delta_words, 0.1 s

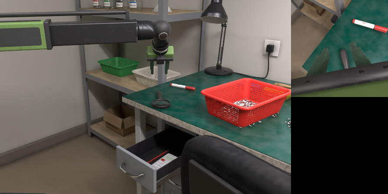R 60 351 1241, 0 81 59, 100 0 0, 53. Camera 730, 0 36 93, 100 1 0

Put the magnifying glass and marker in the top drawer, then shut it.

R down 28
